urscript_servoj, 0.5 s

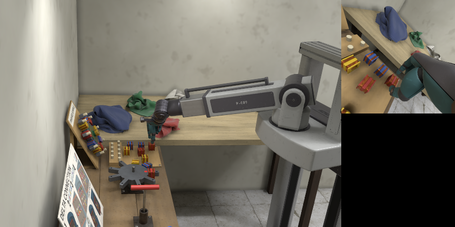R joints 43 71 87 -37 -54 72, 442 -479 67, 0 0 -100, -13 -99 0, 19, tips 15 22 122, 15 74 123, 6 36 86, -9 32 78, -18 32 70. Torso joints 715. Base. Camera 1131 1182 986, -39 -83 -40, -91 40 7
servoj([0.7499, 1.2448, 0.087, -0.6507, -0.9455, 1.2648])
rq_move(204)
set_thumb([0.015, 0.022, 0.122])
set_index([0.015, 0.074, 0.123])
set_middle([0.006, 0.036, 0.086])
set_ring([-0.009, 0.032, 0.078])
set_little([-0.018, 0.032, 0.070])
set_torso([0.715])
set_base([0.000, 0.000, 0.0000])

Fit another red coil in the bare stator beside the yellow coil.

servoj([0.7630, 1.2329, 0.100, -0.6704, -0.9851, 1.3465])
rq_move(206)
set_thumb([0.015, 0.021, 0.122])
set_middle([0.006, 0.036, 0.087])
set_ring([-0.009, 0.031, 0.077])
set_base([0.000, 0.000, -0.0001])
